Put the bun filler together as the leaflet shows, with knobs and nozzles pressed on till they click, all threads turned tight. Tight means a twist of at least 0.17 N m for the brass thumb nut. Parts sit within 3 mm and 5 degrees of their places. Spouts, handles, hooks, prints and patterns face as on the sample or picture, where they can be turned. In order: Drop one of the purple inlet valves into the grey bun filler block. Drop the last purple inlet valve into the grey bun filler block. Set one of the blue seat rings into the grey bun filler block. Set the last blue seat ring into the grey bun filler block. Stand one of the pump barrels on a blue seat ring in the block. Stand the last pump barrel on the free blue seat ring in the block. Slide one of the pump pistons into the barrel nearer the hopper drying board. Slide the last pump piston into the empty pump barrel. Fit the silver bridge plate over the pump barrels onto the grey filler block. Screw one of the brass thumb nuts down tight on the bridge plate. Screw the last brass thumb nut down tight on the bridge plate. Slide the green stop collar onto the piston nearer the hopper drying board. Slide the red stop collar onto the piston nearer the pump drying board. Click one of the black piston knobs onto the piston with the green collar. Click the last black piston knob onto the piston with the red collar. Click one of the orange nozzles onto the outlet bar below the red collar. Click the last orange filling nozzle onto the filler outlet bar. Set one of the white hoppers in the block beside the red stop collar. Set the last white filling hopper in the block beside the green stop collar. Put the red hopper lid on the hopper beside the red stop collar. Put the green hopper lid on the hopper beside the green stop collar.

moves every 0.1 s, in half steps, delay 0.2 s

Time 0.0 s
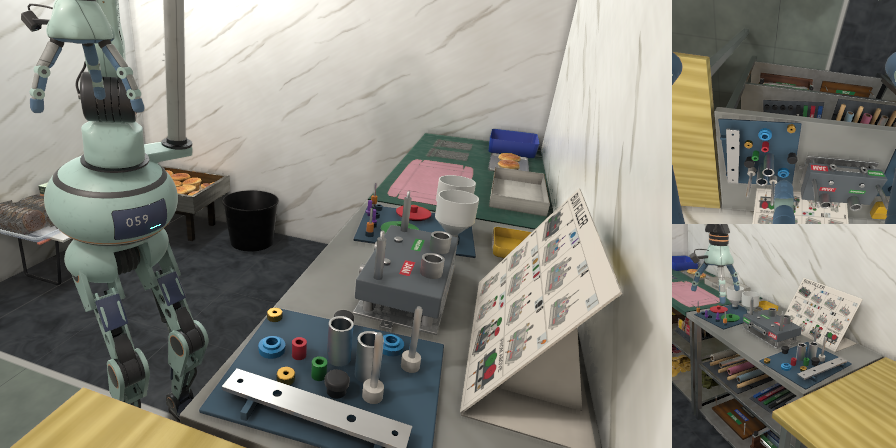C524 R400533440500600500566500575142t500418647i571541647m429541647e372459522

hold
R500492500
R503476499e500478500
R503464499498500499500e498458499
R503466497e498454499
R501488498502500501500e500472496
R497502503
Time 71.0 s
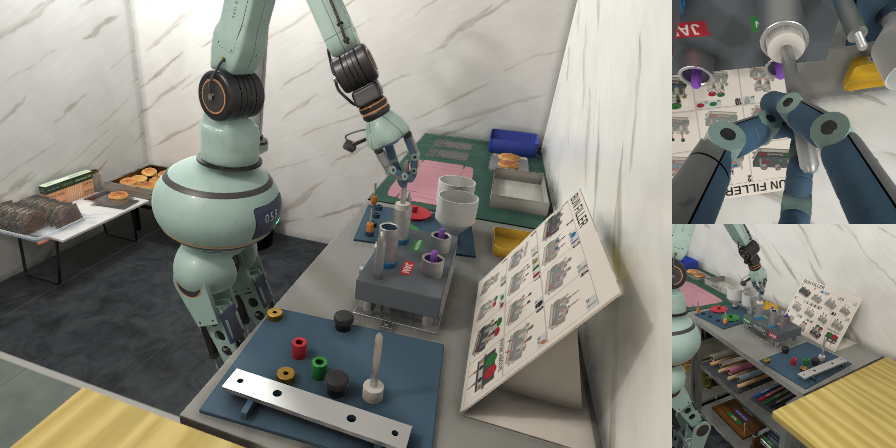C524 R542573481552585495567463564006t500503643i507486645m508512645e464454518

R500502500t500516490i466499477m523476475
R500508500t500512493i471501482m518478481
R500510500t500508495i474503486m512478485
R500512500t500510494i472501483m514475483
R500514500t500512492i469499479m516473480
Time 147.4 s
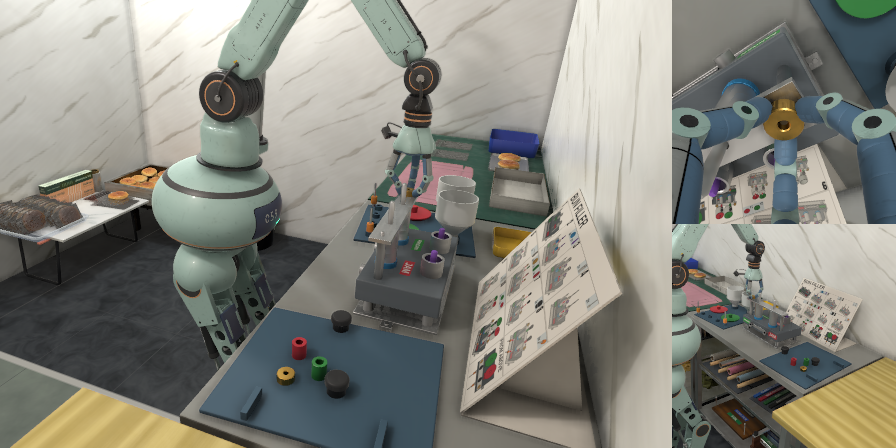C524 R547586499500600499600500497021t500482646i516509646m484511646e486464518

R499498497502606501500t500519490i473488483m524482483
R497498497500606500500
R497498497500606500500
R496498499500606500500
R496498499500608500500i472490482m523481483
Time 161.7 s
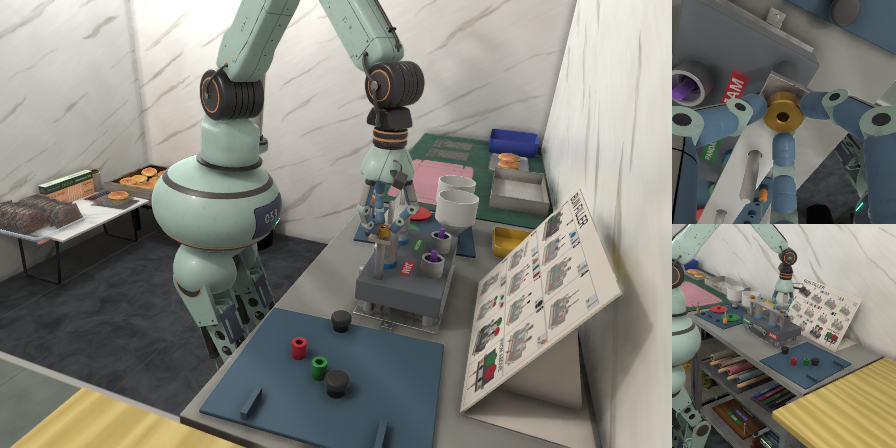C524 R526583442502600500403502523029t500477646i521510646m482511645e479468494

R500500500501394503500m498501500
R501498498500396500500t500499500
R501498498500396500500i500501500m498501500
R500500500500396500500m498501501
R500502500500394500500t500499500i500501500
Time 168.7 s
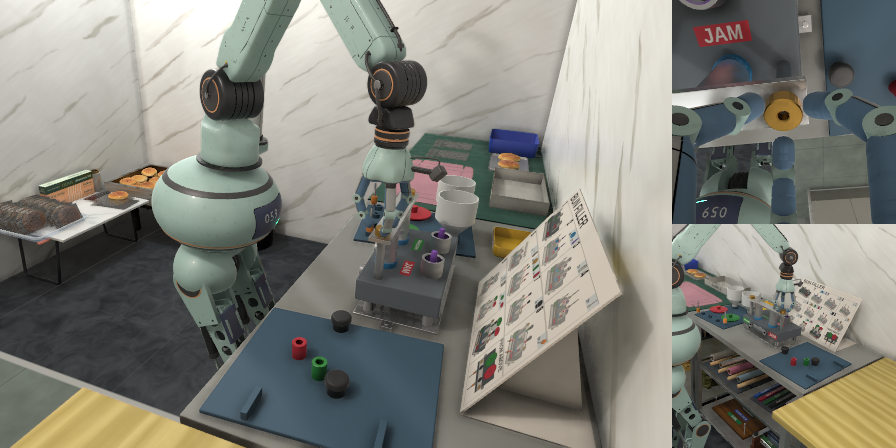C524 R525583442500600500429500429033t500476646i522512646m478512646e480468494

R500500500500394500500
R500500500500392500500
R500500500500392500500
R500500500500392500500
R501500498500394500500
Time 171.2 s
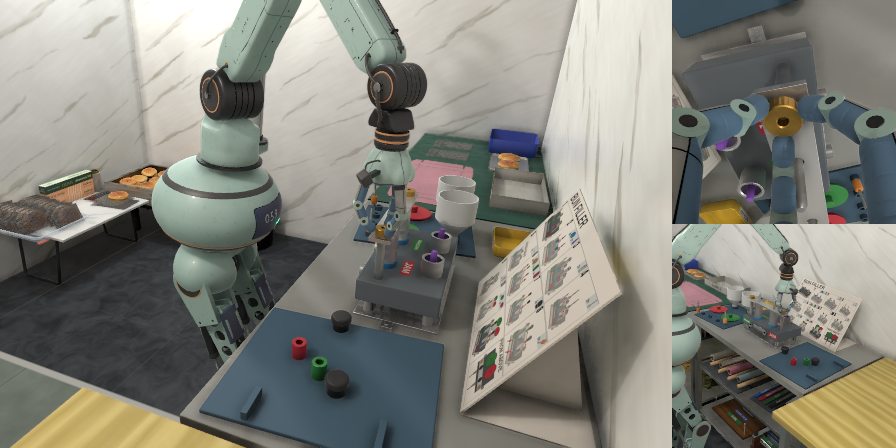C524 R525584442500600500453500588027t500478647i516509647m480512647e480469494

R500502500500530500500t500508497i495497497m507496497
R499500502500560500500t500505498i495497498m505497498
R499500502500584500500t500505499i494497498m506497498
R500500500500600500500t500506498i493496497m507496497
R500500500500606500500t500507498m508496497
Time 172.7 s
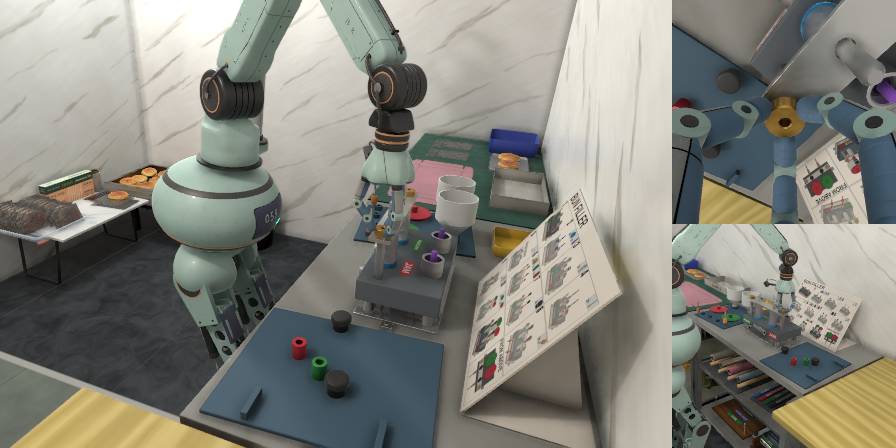C524 R526584442500600500593500464023t500481646i517509646m482512646e480469494

R498500499500606500500i489495495
R496500499500606500500
R496500499500608500500
R496500499500610500500
R496500499500608500500
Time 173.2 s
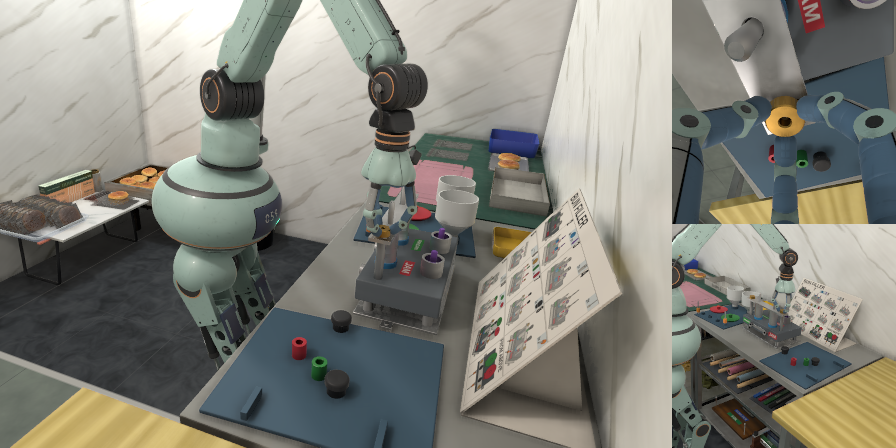C524 R526584442500600500518500402023t500481646i517509646m483511646e480469494

R496500499500608500500i488496495m508494497
R496500499500608500500
R496500499500606500500i486496494
R496500499502608501500
R496500500502606501500
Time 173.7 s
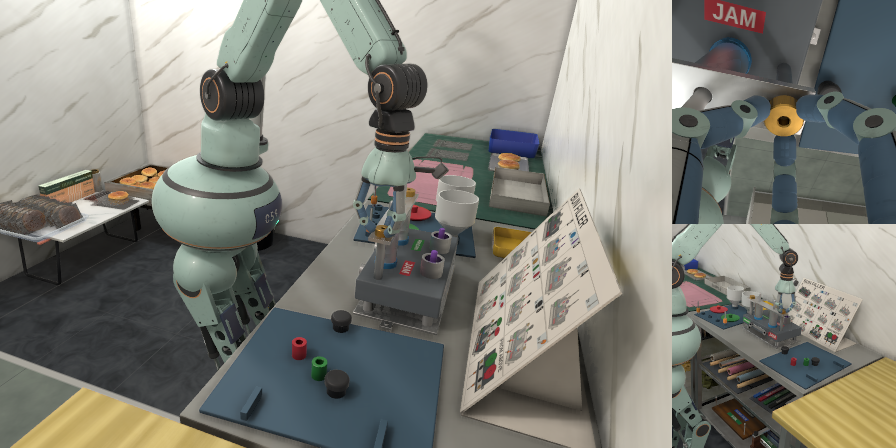C524 R526584442500600500425500433023t500480646i517509646m483511646e480469494

R497500501500606500500
R497500501500608500500
R497500501500606500500t501507497i491497496m507497497
R497500501502592501500t500502499i497499499m503499499
R497500501502566501500t500499500i501500500m499500500
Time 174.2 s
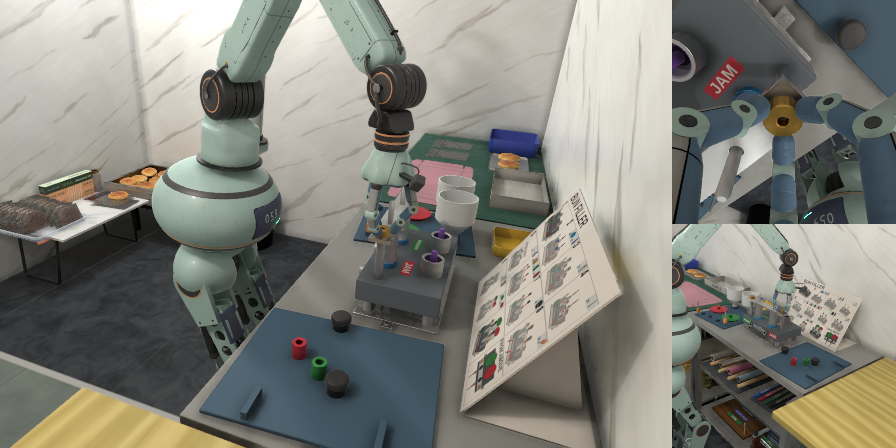C524 R526584442501600500404501528023t500480647i516509646m482510646e480469493

R497498501500514500500t500497500i503502500m497501500
R499496502499456502500t500496500i504502500m497502500
R500496500500418500500i503502500
R500496500500400500500i503502500m499501500
R500498500500394500500
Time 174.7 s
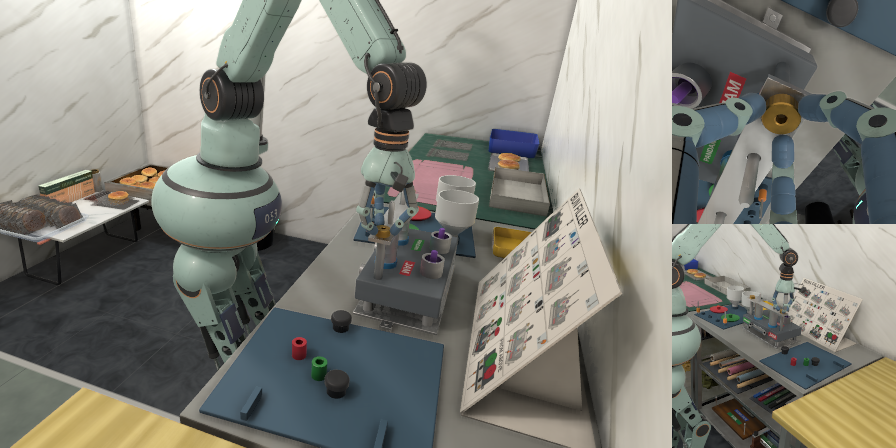C524 R526584442500600501403500523031t500475647i519511646m479512647e480469493

R500498500500394500500
R500500500500394500500i501501500
R500500500500392500500
R500500500500392500500
R500500500500394500500
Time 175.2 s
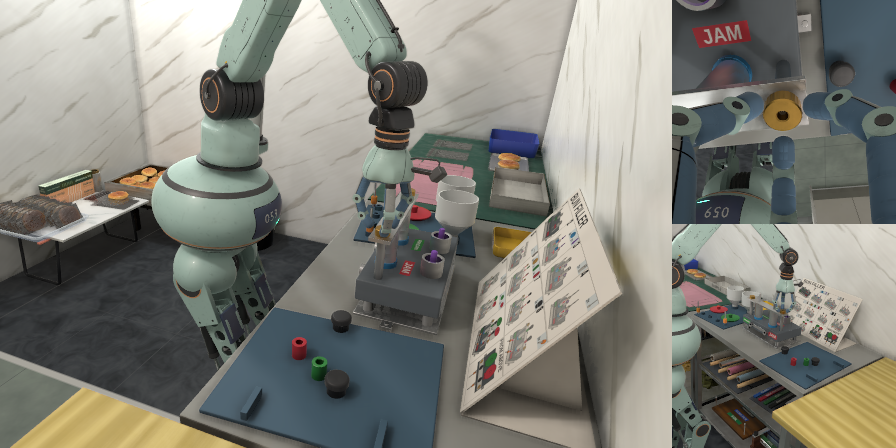C524 R525583442499600500430500429034t500475647i521512646m478512647e480469494

R500500500500392500500
R500500500500392500500
R500500500500394500500
R500500500500392500500
R500500500500392500500
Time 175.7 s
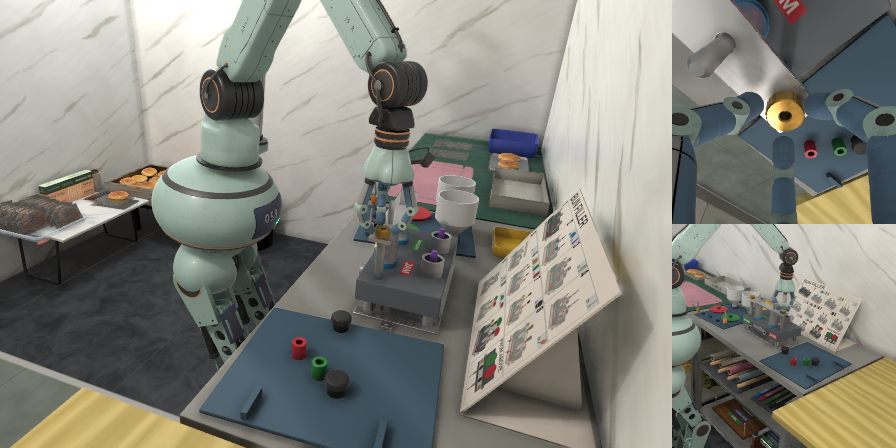C524 R525583442499600500523500403034t500475647i521512646m478512647e480468494

R500500500500394500500
R500500500500392500500
R500500500500394500500
R500500500500392500500
R500500500500394500500
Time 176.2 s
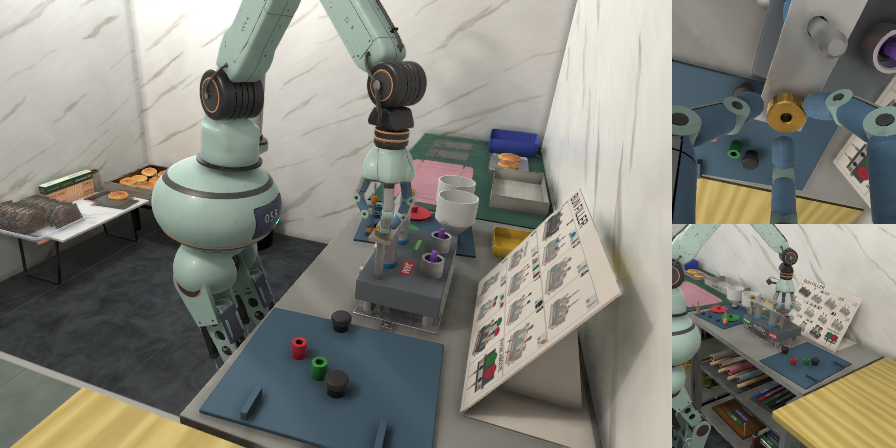C524 R525583442500600499595500469034t500475647i521512646m478512647e480468494

R500500500500392500500
R500500500500394500500
R500500500500394500500
R500500500500392500500
R500502500500392500500
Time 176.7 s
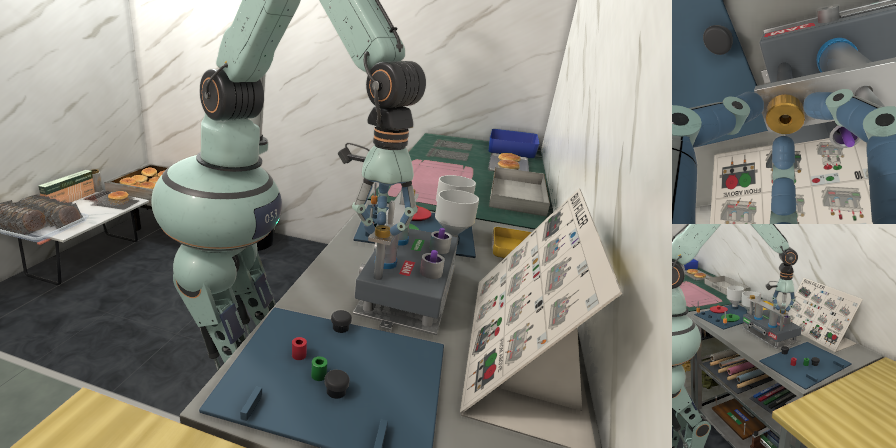C524 R525583442501600500577500564034t500475647i521512646m478512647e479468494

R500504500498394499500
R500504500498394499500
R500504500500396500500t500505500i496498500m505498500
R500504500500408500500
R500502500500426500500t500505500m505498500
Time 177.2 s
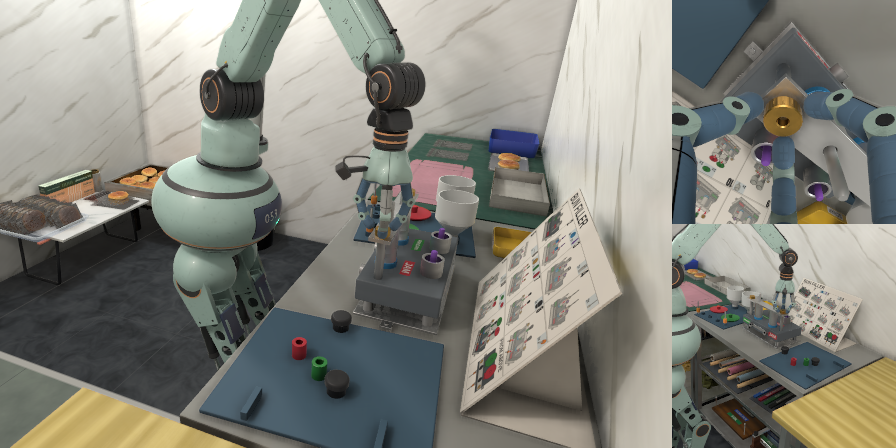C524 R525584442501600500477500597030t500477647i520512646m480511647e480469494

R500500500500460500500t500505500i496498501m500500499
R500500500500486500500t500500499i496498500m500501499
Rt500500499i496497500
Rt500503499i498499499m503499499
R500500500500506500500t500508498i495497497m507496497
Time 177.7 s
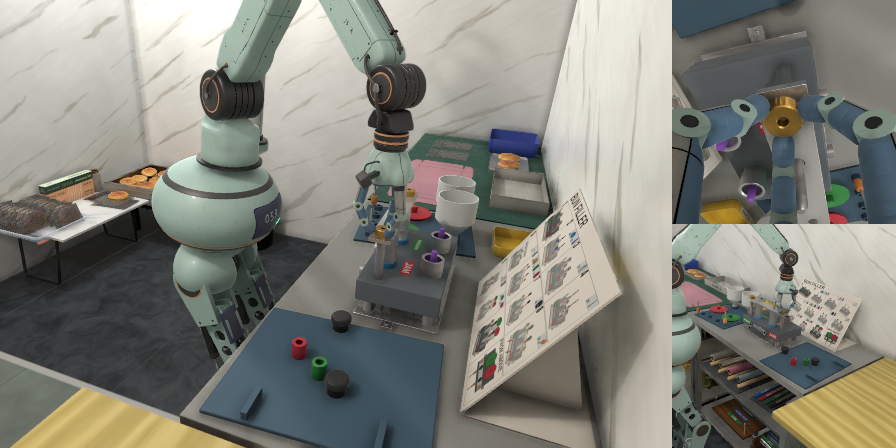C524 R526584442500600500453500588026t500479647i516510647m480511647e480469493

R500500500500530500500t500507498i496497498m506496498
R500500500500560500500t500507498i495497498m506496498
R499500502500584500500i494496497m507495497
R499500502500600500500t500508497i493495496m508494497
R500500500500606500500i491495495m509494496
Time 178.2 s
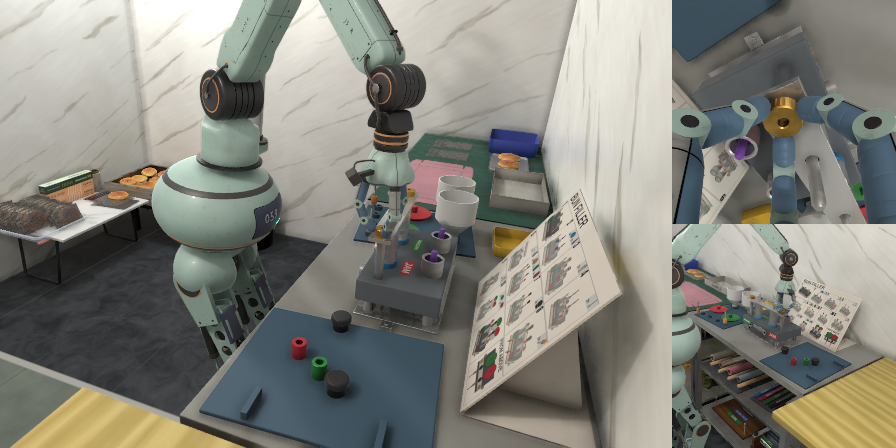C524 R526584442501600500492500600024t500480647i516510647m481511646e480469493

R500500500500606500500t500509496i491494495m510493495
R500500500500604500500t500510496i490493495m511492495
R500500500500608500500
R498500499502608501500
R498500499502608501500
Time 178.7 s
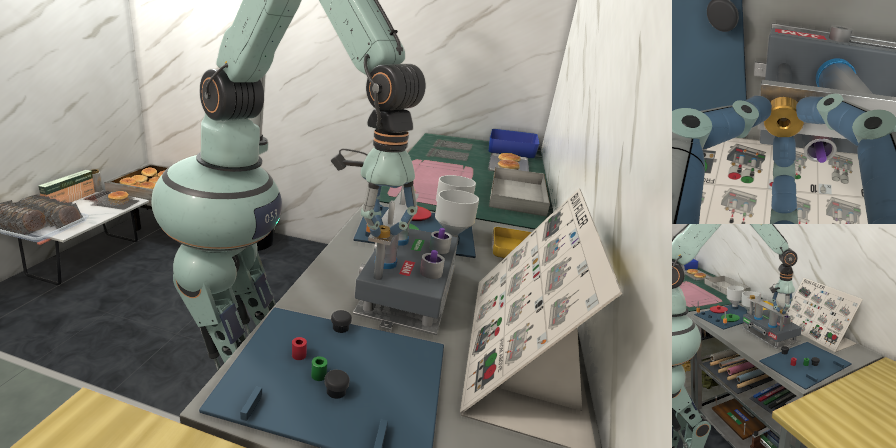C524 R526585442501600499580500560023t500481647i516510646m482511646e480469494

R499500497500608500500
R499500497500608500500
R498500499500606500500
R498500499500606500500
R499500497500606500500i488493494m509491495
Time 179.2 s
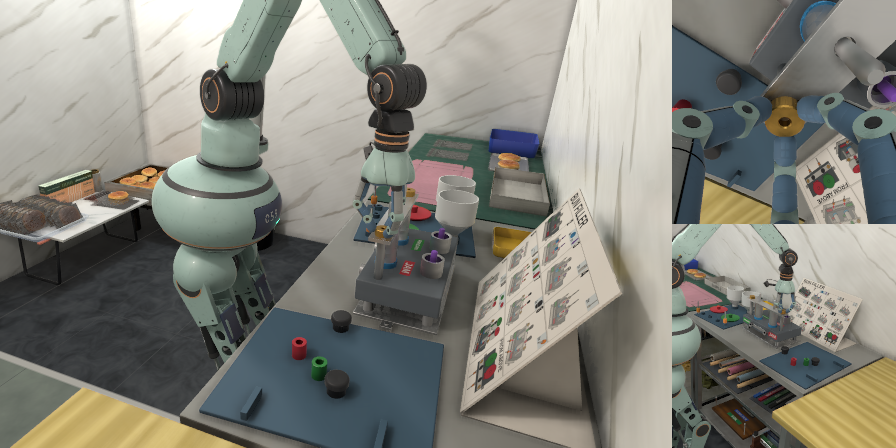C524 R526585442500600500593500463023t500482647i517510647m482511646e480469494

R499500497500608500500
R496500499500608500500
R496500499500608500500
R496500499500608500500
R496500499500610500500
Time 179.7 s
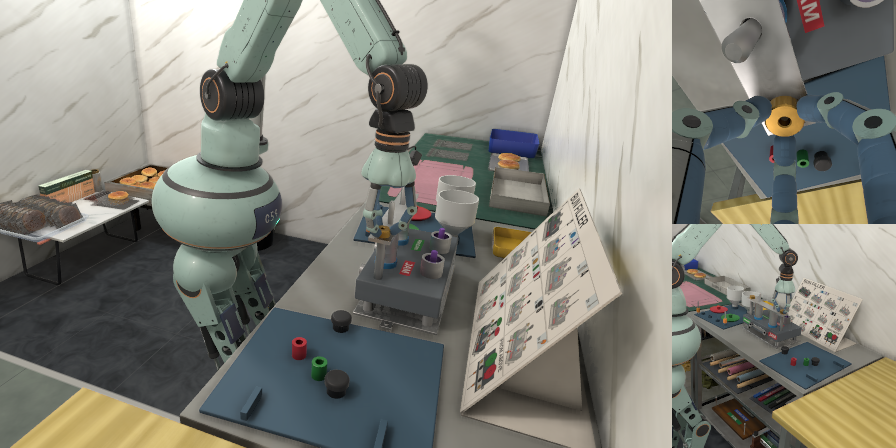C524 R526585442500600500518500402023t500481647i517509647m483511646e480469494

R496500499500608500500
R496500499500606500500i487495494m508491496
R496500499500606500500
R496500500500606500500
R496500500502608501500
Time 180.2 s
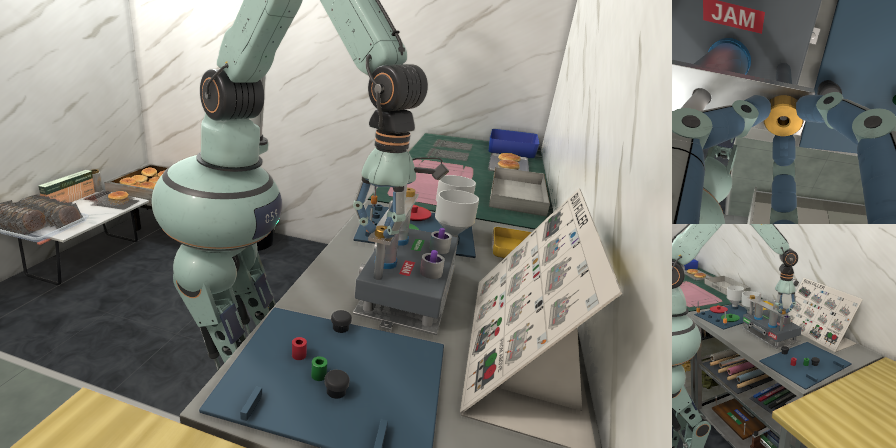C524 R526585442500600500426500433023t500480647i516509647m482510646e480469493

R497500501502608501500
R497500501500608500500
R497500501500602500500t500508497i492496496m507495496
R497500501500590500500t500503499i497498499m503498499
R499500502500568500500t500499500i501500500m499501500
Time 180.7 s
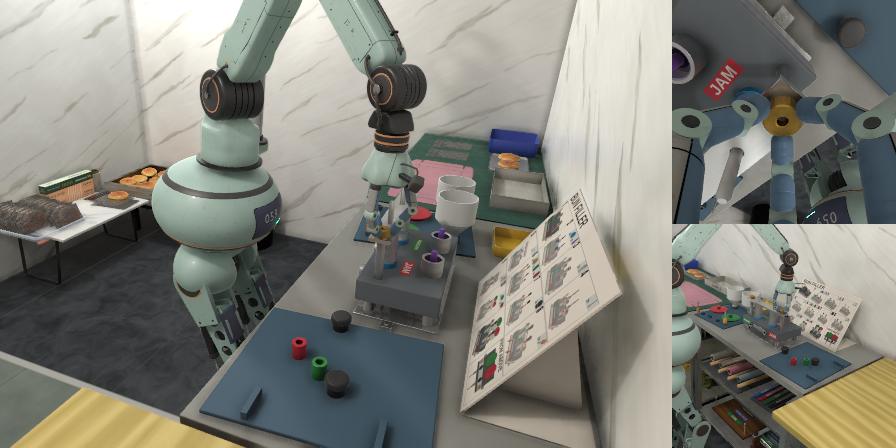C524 R526585442501600500404500529023t500480647i515509646m481509647e480469493

R499498502500512500500t500497500i503502500m498502500
R499496502499456502500t500495500i505503500m496502500
R500496500499418502500t500495499i505503500m496503500
R500496500500400500500t500497499m499502500
R500498500500396500500t500500499
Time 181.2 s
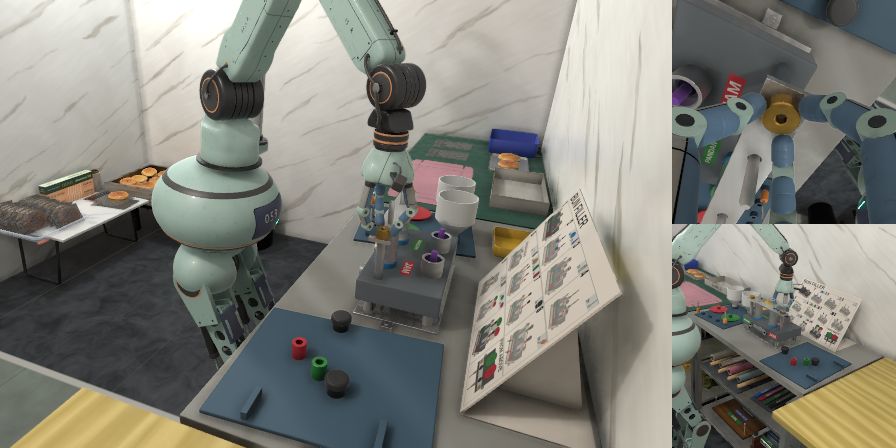C524 R526584442500600500403500523033t500475647i520512647m478512647e480469494

R500498500500392500500
R500500500500392500500
R500500500500392500500
R500500500500392500500
R500500500500390500500
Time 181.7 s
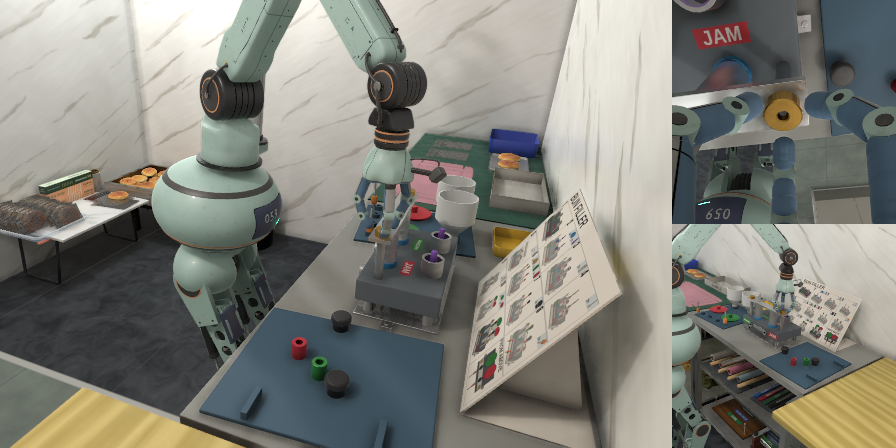C524 R525584442500600500428500431035t500475647i522513647m478513647e480469494

R500500500500392500500
R500500500500394500500
R500500500500394500500
R500500500500394500500
R500500500500394500500
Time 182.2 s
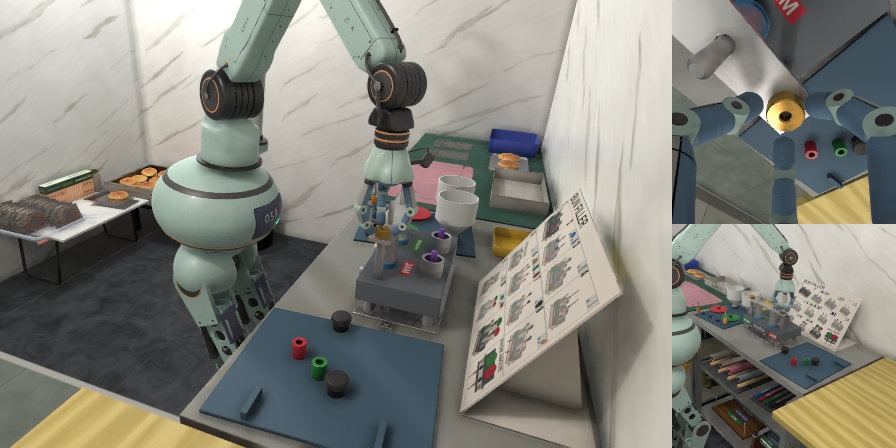C524 R526584442500600500522500403035t500475647i522513647m478513647e480468494

R500500500500394500500
R500500500500394500500
R500500500500394500500
R500500500499394502500
R500500500499392502500
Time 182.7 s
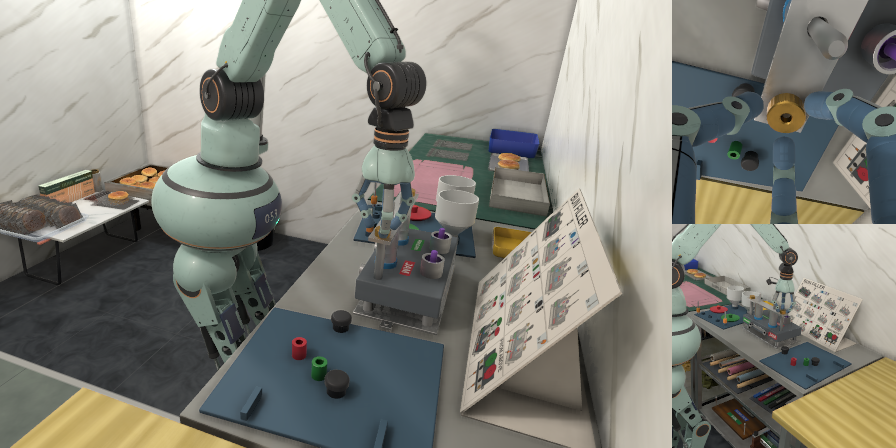C524 R526584442500600500595500467035t500475647i522513647m478513647e480468494

R500500500500392500500
R501500498500392500500
R500500500500394500500
R500500500500392500500
R500502500500392500500
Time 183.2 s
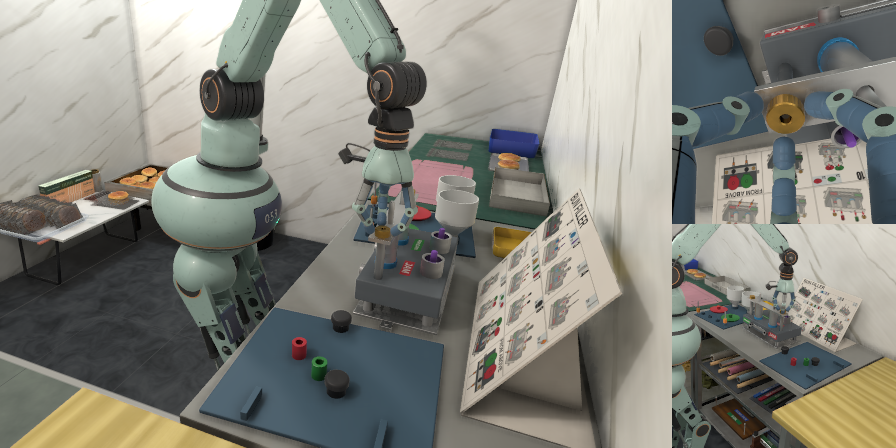C524 R526584442500600500577500563035t500475647i522513647m478513647e480468494

R500504500500392500500
R500506500500392500500
R500504500500396500500t500505500i495497500m505497500
R500502500500410500500
R500502500500428500500t500505500m505497500
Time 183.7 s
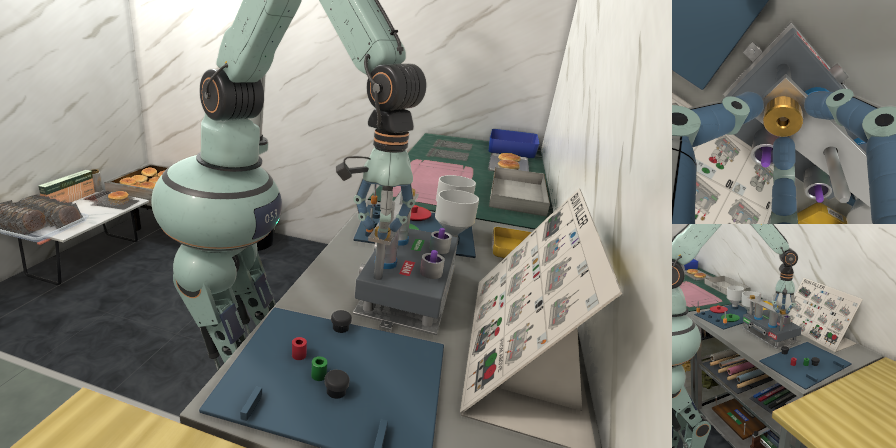C524 R526585442500600500487500599033t500476647i521512647m479512647e480469493

R500500500500458500500t500505500i495497500m501500500
Rt500501500i495497500
Rt500502499i498498498m504498498
Rt500505497i494496496m509495496
R500502500500506500500t500509496i490494494m513493494
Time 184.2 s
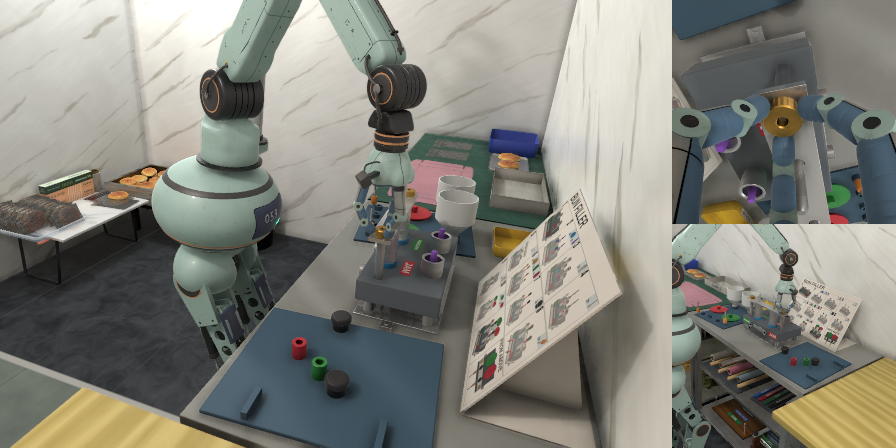C524 R525585442500600500454500589025t500479647i516510648m481511647e480469493

R500500500500530500500t500513494i484491491m518490491
R500500500500558500500t500515493i482490489m520488489
R500500500500584500500i482490489m519488489
R500498500500600500500t500516493i481489489m520487489
R498498499500606500500t500518491i479488487m522485486
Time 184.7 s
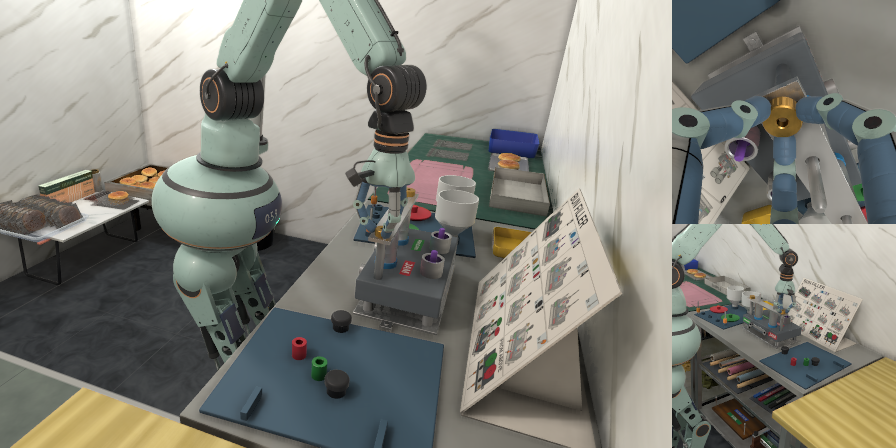C524 R526585442500600500492500600022t500481646i515509646m483510646e480469493

R498498499500606500500t500520490i476486485m524484484
R498498499500606500500t500520489i475485483m526483482
R499498497500606500500
R499498497500608500500
R499498497500606500500
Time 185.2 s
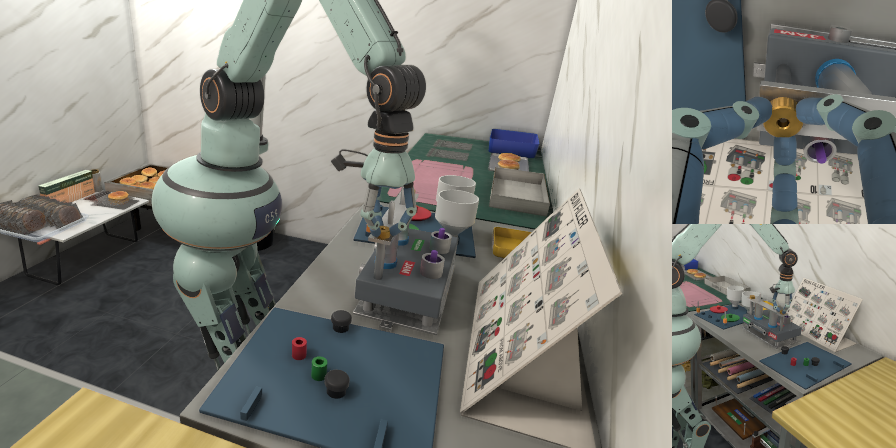C524 R526585442500600500586500551021t500482646i515510646m484511646e480469494

R499498497500608500500
R499498497500606500500t500519490m525481483
R496498499500608500500
R496498499500608500500
R496498499502606501500
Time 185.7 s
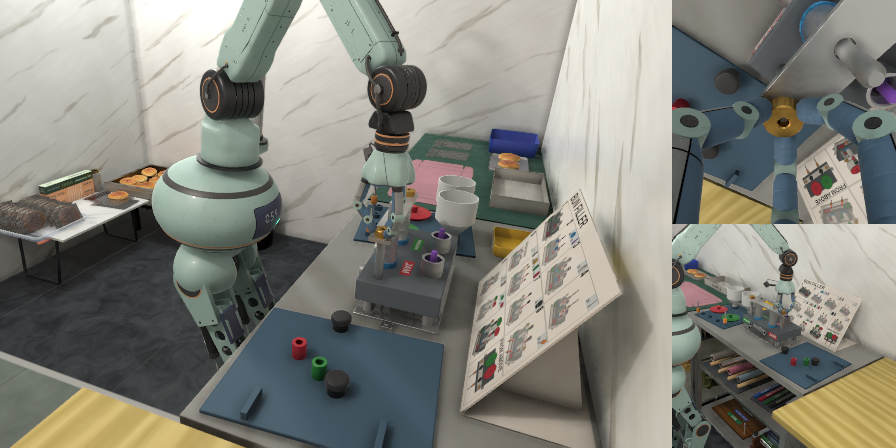C524 R526585442500600499593500462021t500482646i515510646m484511646e480469494

R496498499502606501500
R496498499500608500500
R496498499500606500500m523481483
R496498500500606500500
R496498500500604500500
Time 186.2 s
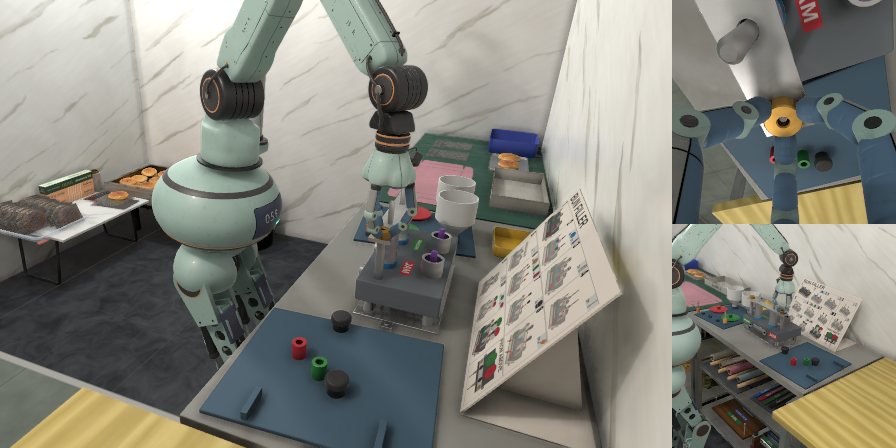C524 R526585442500600500516500401021t500481646i516509646m484510646e480469493

R496498500500608500500
R496498500502606501500
R497498501502608501500t500521489i473488483m521480484
R497498501500608500500
R500498500500608500500i471492483m517477485
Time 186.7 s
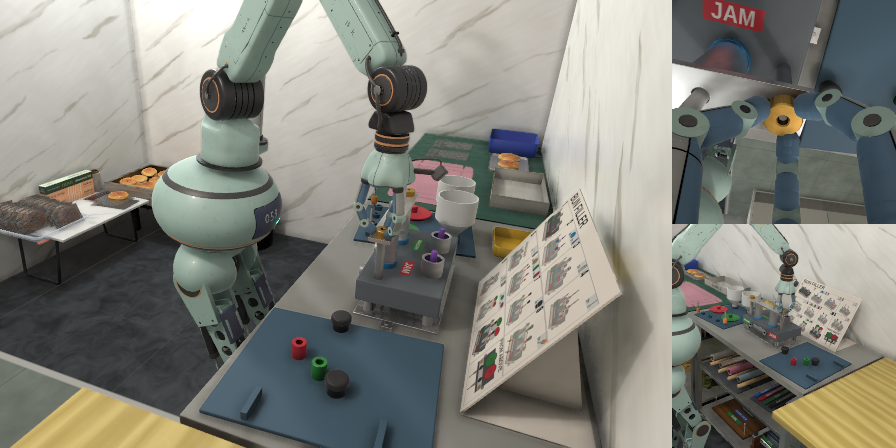C524 R526585442500600501426500433021t500480646i518505646m488512646e480469493

R501500498500468500500i469494483m514475485
Ri466497482m512473485
hold
hold
Ri472492483m518476484
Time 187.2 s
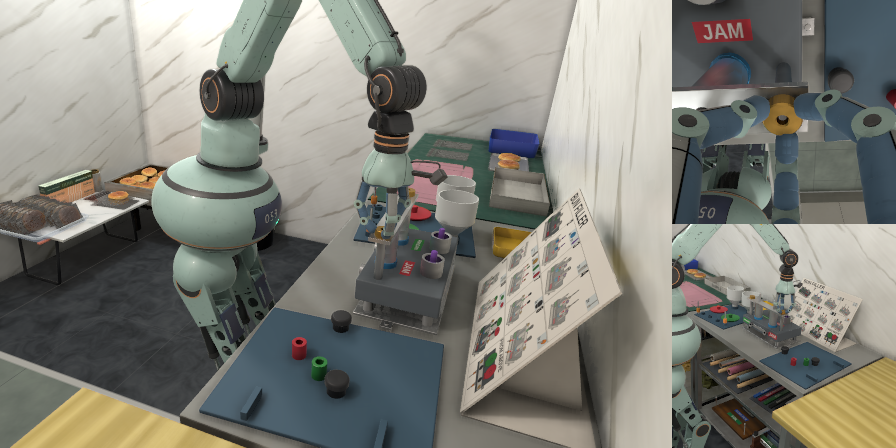C524 R526585442500600501422500437021t500480646i516507646m485511646e480469493

Rt500513494i482494491m514488491
R499498502t500502499i497499499m502497499
R499496502t500498500i501501500m498501500
R499494502t500496500i502502500m496501500
R499488502t500493500i506505500m492503500
R500478500t500493500i506506499m491503500
R495468492500498500500t500497500i504505500m494502500
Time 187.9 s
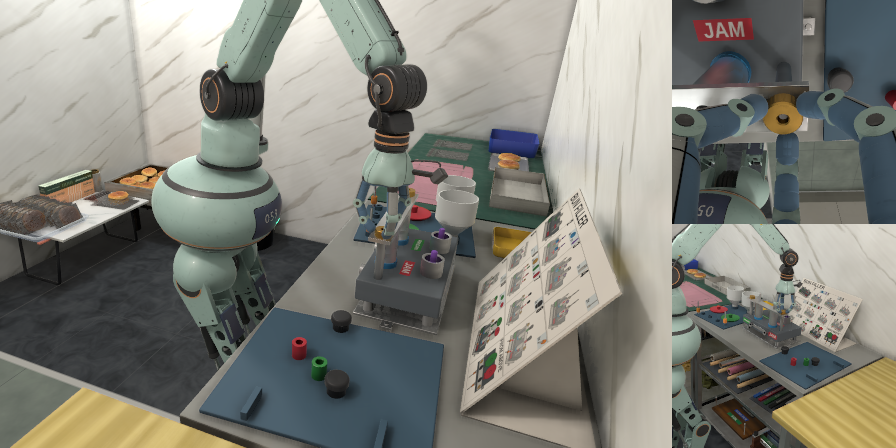C524 R526584442500600501422500438028t500477646i520509647m483512646e480469494

R485458471500492500500
R474466450500478500500
R465498434500452500500m500499500
R463528428500432500500
R464546431500424500500
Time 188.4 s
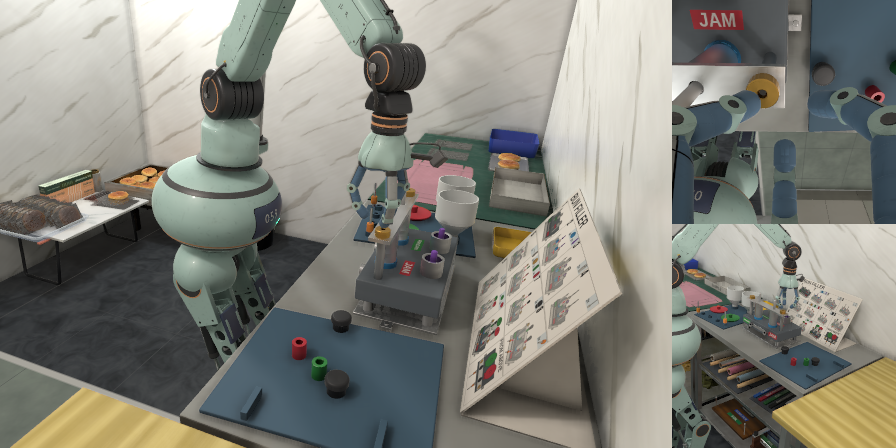C524 R521576434500600501430500428039t500473646i524514646m476514646e476468491

R467554439497420501500
R469558441497418501500
R470560442500418500500
R469562441500418500500
R470562444498418499500
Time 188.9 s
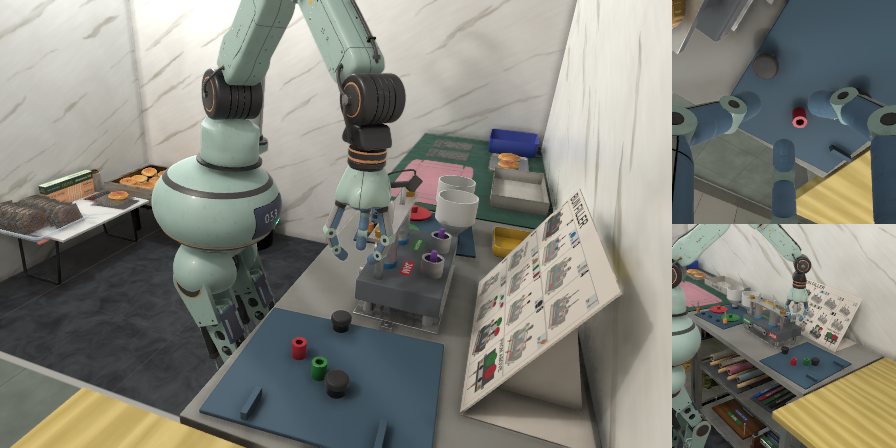C524 R512590416499600501497501400039t500473646i524514646m476514646e477479477

R471560446498420499500
R470562444498422499500
R469564441498430499500
R472558449498446499500
R479546460500470500500
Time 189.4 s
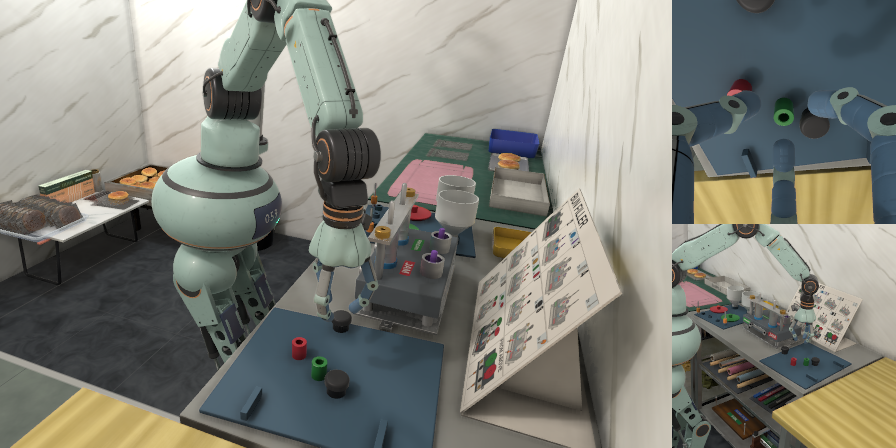C524 R503607401500600500567500425039t500473646i524514646m476514646e476494463

R486532474
R493514489498498499500
R499502497
hold
hold
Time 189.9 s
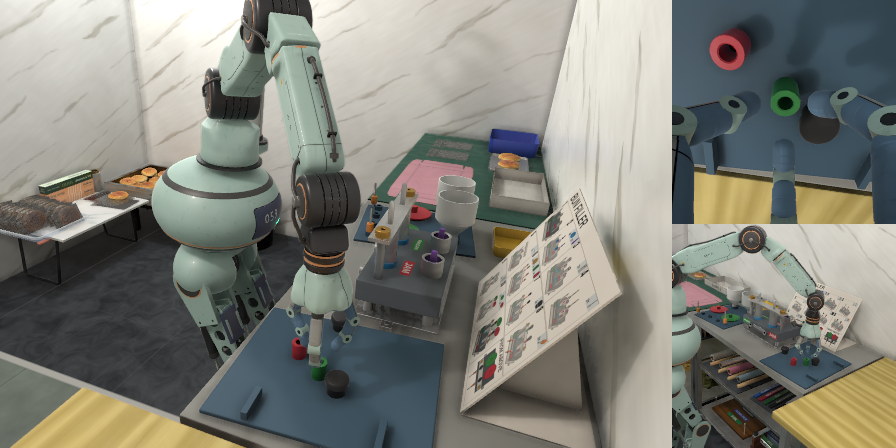C524 R499616393500600500580500440039t500473646i524514646m476514646e475501458

R501516498
R501534498
R501538498
R501530498
R500516500
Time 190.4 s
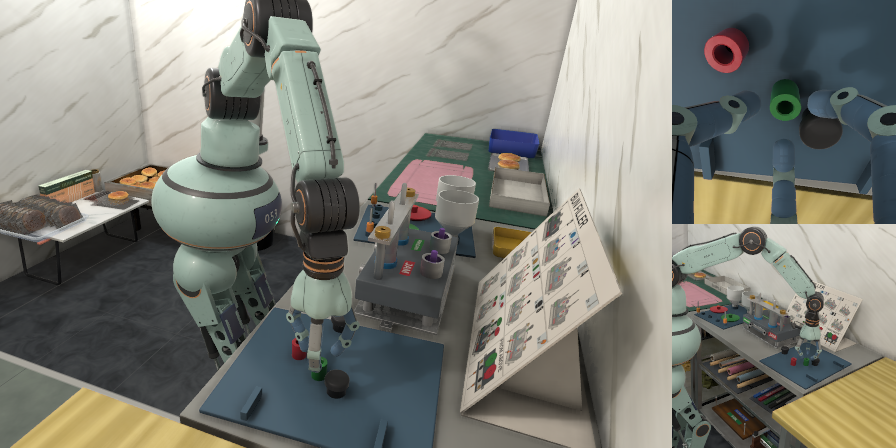C524 R499621392500600500580500440039t500473646i524514646m476514646e475504456

hold
R500500500
hold
Rt500506500i495497500m504498500
R500502500t500502500i499499500m501500500
Rt500505499i494496498m506497498
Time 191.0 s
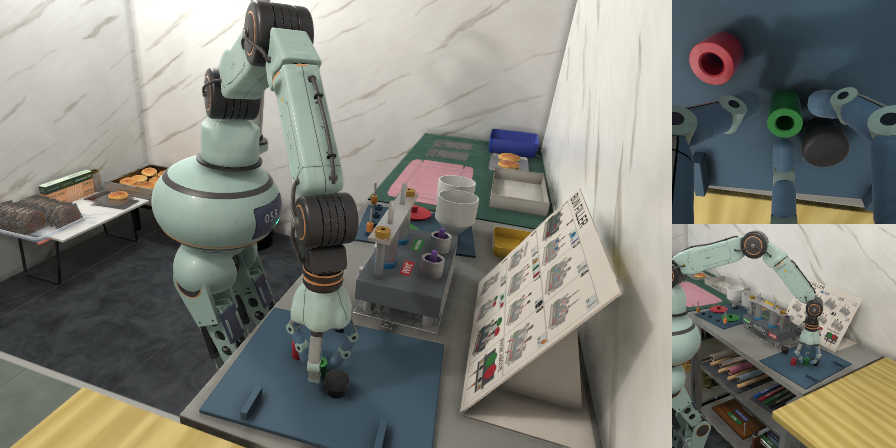C524 R499624392500600500580500440035t500475646i522513647m477513646e476506455

R501502498t500505500i496497500m504498500
Rt500504500i496498500
R500500500t500503501m502499501
Rt500503500i496498500m503498500
Rm503498500
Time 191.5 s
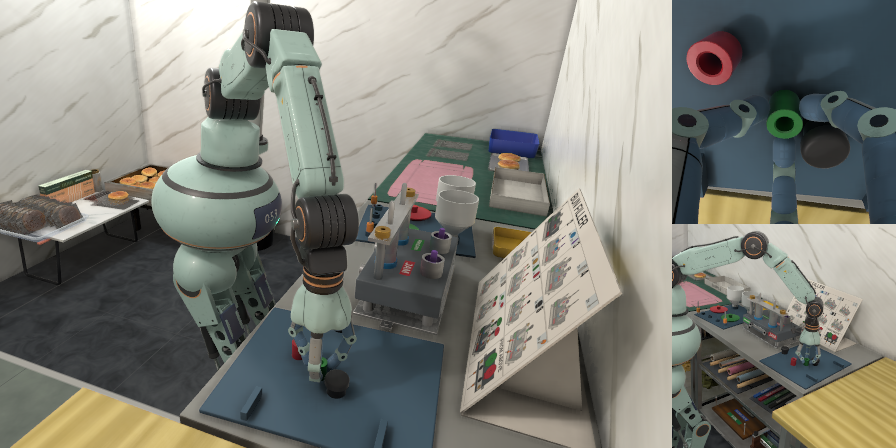C524 R499624392500600500580500440026t500480646i518511646m482511646e476506455

R500498500t500503499i497498499m503498499
R500488500t500505497i494496496m506497497
R501472503m505497497
R506450513t500506497i493495496m506497497
R510432525502496501500m505496497
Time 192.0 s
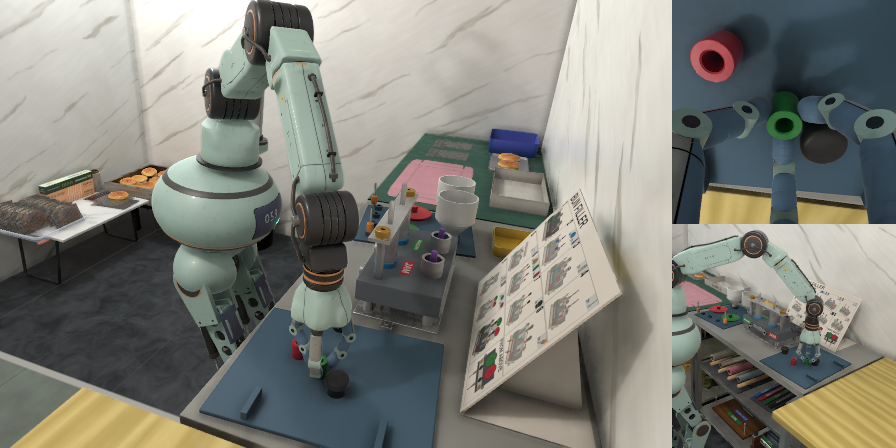C524 R499621392500600499580500440020t500482646i516510646m485509645e475504456

R517418540500490500500i493495497
R523414551500484500500t500507497i492494496m506496497
R527412559502478501500
R529412564502472501500t500508497i491493496m507496497
R532422569500468500500t500509496i490493495m508495496
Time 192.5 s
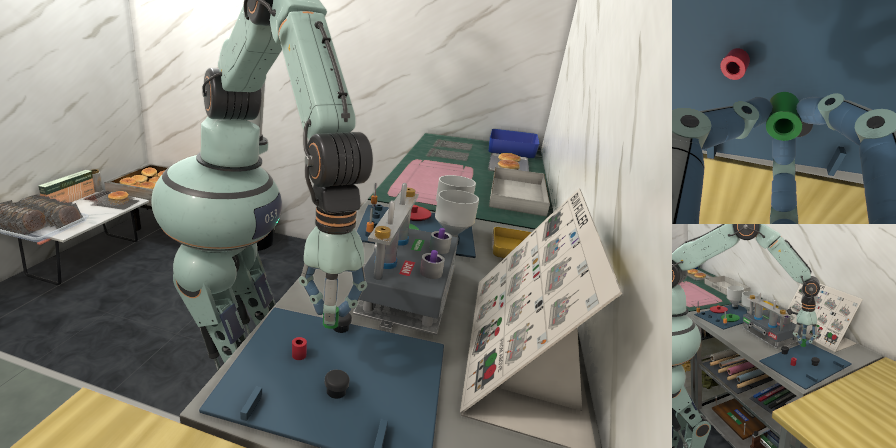C524 R505599404500600499587499450020t500482646i516510645m485509645e475486469

R534428575502468501500i489492494m509494495
R536438580502468501500t500509496
R539444585502468501500
R539448589502468501500i490492494m508495496
R539452589502468501500
